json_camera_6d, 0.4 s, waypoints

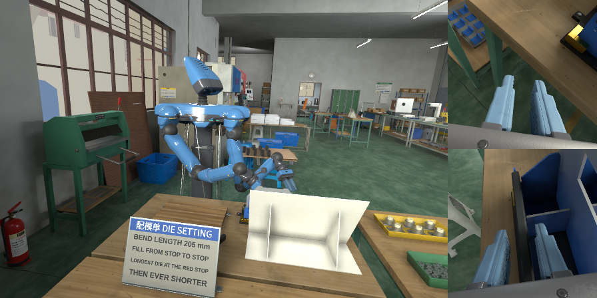R 253 253 1335, 75 66 2, -17 22 -96, 32. L 403 239 1490, 30 82 -49, -90 6 -44, 23. Base. Camera 1484, 4 -97 -22
{"right": {"position": [0.253, 0.253, 1.335], "rotation": [0.637, -0.721, -0.272, -0.167, 0.215, -0.962], "gripper": 0.032}, "left": {"position": [0.403, 0.239, 1.490], "rotation": [0.329, -0.570, -0.753, -0.896, 0.063, -0.440], "gripper": 0.023}, "base": [0.000, 0.000, 0.000]}

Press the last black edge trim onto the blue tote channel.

{"right": {"position": [0.229, 0.164, 1.307], "rotation": [0.633, -0.719, -0.287, -0.193, 0.213, -0.958], "gripper": 0.036}, "left": {"position": [0.402, 0.239, 1.490], "rotation": [0.329, -0.570, -0.753, -0.896, 0.063, -0.440], "gripper": 0.023}, "base": [0.000, 0.000, 0.000]}
